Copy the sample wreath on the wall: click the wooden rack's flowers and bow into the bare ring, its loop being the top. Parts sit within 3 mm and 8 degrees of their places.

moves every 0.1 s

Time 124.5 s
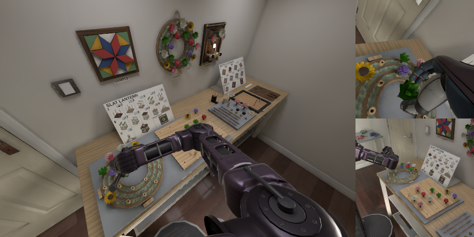C545 R438636302500600500413500549037t512512604i521562606m505563605r492534549l482534545e521591317 E474544

R468515486e468507487
R477522489
R486525493
R493523496t502508499r500501499
R498516498
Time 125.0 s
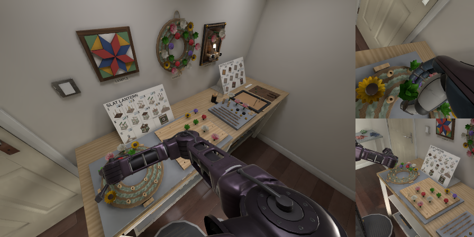C545 R427646298500600500413500549037t512512604i521562606m505563605r492534549l482534545e511596311 E474544

hold
hold
hold
R500508500
R500516501
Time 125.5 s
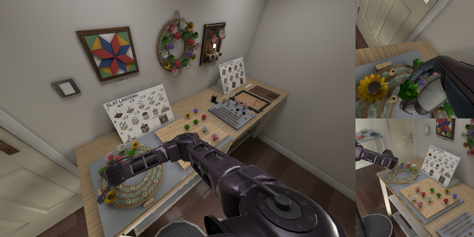C545 R427649298500600500413500549037t513512604i521562606m505563605r492535549l482534545e511597310 E474544

R500518501
R500513500t499508499
R500510499
R500508499
R500506499
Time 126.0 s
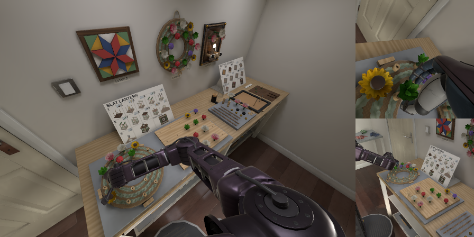C545 R427655299500600500413500549037t512512604i521562606m505563605r492535549l482534545e512600308 E474544

hold
hold
hold
R500501498t501511499i499494499m500495499
R499503498t502520497i498490498m500491498
R499505498t503529493i498486497m500487496
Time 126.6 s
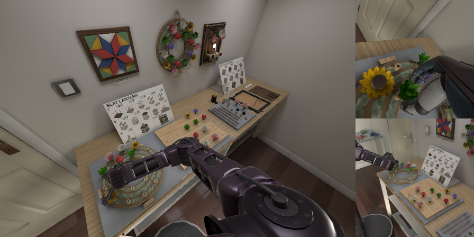C545 R427656298500600500413500549037t512513604i520562606m505563605r492535549l482534545e512601308 E474544

R499506499i498485496r500501499l500501499
R500507499t503529492i498484496m499485495
R500510499
R501512500r499500499l500500499
R501514500e499502498
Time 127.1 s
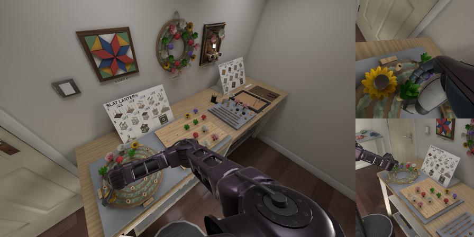C545 R426658298499600500413499549035t512513604i520561605m505562605r492536548l482535543e511602308 E474544

hold
hold
hold
R501503500
R500496500
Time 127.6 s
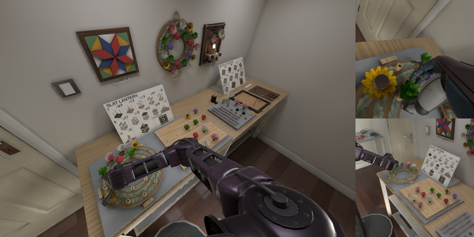C545 R427657298500600500413500549035t512513604i520561605m504562605r491536547l482535543e511601308 E474544

R500495500
R500496499
hold
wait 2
Rt503528493i499486497m500487496
R499500499t501514498i499493499m500494498
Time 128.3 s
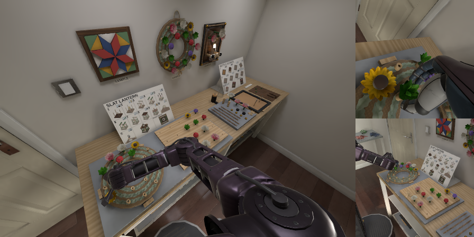C545 R427657298500600500413500549035t512513604i520561606m504562605r491536547l482535543e512601308 E474544

R500502499t500499500i499500500m500500499
Rt500498500i500502500m500502500
R500500499t500496500i500504500m500504500
R500495499t500492499i500511499m500509500r500500501l500500501
R500490499t500498500i500505500m500504500r500500503
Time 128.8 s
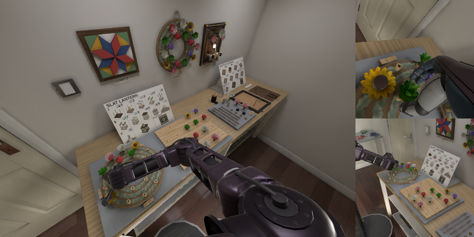C545 R427657298500600500413500549046t512508604i520566606m505567605r491536547l482535543e511601308 E474544

R501481500t501501500i500502500r500499503l501498504
R503473502t501504500i500499500m501499500r500499505l500499503
R511470508500501500500l501498503
R522474515r500499504l501499502
R534484524500502500500l501499502e534486519
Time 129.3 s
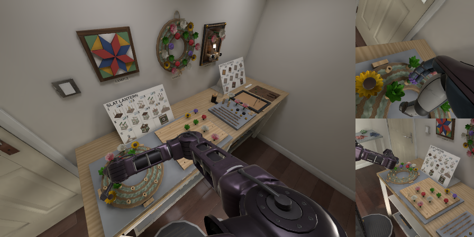C545 R431645301500600500413500550046t513509604i520569606m505569605r491534553l482532548e516596313 E474544

R542494530500502499500e543487517
R547499535500502499500r500500501l500500501e550488514
R549500536500502500500e553488510
R550500536500502500500e554487507
R550500536500502500500l500501501e552484504
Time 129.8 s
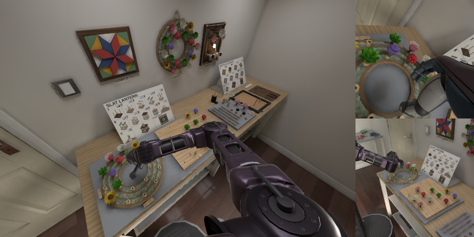C545 R453644317500600500415500553046t513510604i520569605m506569605r491534555l482532549e539590319 E474544

R549500536500502499500
R550500537500503499500
R550500537
R550499537500503500500
R549499536
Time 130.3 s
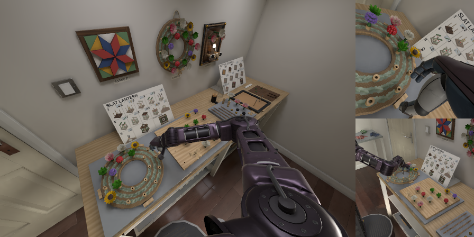C545 R477644335500600500417500556046t513510604i520569605m506569605r491534555l482533550e561582318 E474544

R550499536500503500500e535479492
R551500537
R550500537501503500500
R549500537
R550499537500503500500
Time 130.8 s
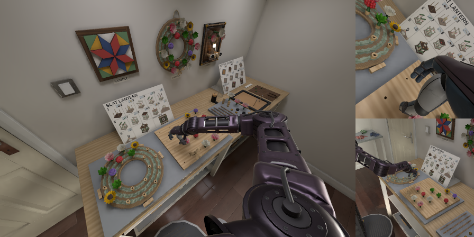C545 R500644353500600500419500559046t513510604i520569605m506569605r491534555l482533550e575573313 E474544

R550499537
R549499536500503499500
R546500534
R541501530501502500500
R535506525
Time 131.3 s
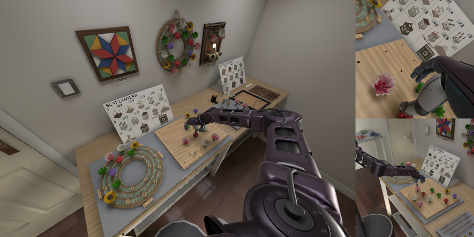C545 R523644370500600500421500562046t513510604i520569605m506569605r491534555l482533550e580570311 E474544

R527512519500501500500
R516517511500501499500
R507516505
R502511501
hold
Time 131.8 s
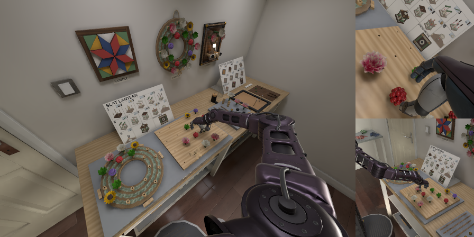C545 R531650376500600500422500563046t513510604i520569605m506569605r491534555l482533550e578575311 E474544

hold
hold
R499513499
R499525499t500505500i500495500m500495500
R498528499
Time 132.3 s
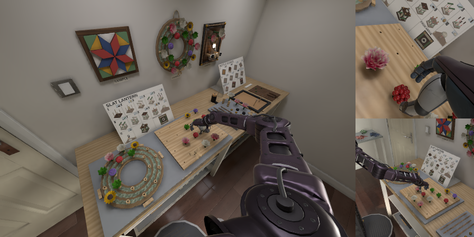C545 R531653376500600500422500563046t513510604i520569605m506569605r491534555l482533550e576578311 E474544

R499520499t500501500i500498500m500498500e490511502
R500510498t500505500i500498500m500498500r500500499l500500499
Rt500502500r501500500l501500500
Rt500504500i500497500m500498500
Rt500503500i500495500m500495500r500500501
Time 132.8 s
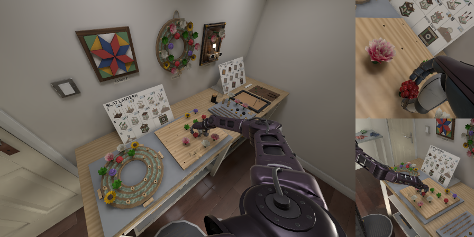C545 R531661375500600500422500563035t513516604i520563606m505563605r492534555l482533550e574581312 E474544

Rt500501500i500494500
Ri500499500m500499500
Rt500507499i500498499m500499499r500500499l500500499
Rt500509499r500500497l500500498
Ri499496499m500497499
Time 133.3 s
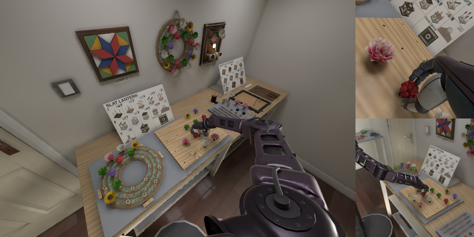C545 R531661375500600500422500563033t513516604i520562605m505562605r492534555l482533549e574581311 E474544

Rt501507499r500500497l500500498
Rl500500498
Rr500500498l500500498
hold
R499493499
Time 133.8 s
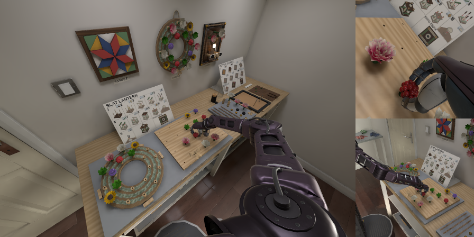C545 R531661375500600500422500563032t513517604i520562605m505562605r492533551l482533546e574581311 E474544

R499481499r500501498l500501498
R499468499
R499458499
R496455496
R490456491
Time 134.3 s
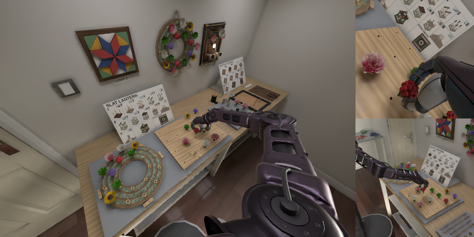C545 R531646375500600500422500563032t513517604i520562605m505562605r492534549l482534544e579572311 E474544

R482464483
R474476476
R466487468
R459495462
R455498458e495500504
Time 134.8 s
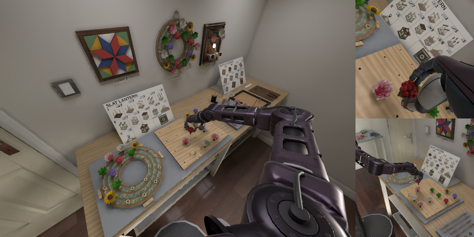C545 R518636364501600501422500563032t513517604i520562605m505562605r492534549l482534544e583566309 E474544

R453500456e492503506
R452499456
R453500456
R453500457
R452500456
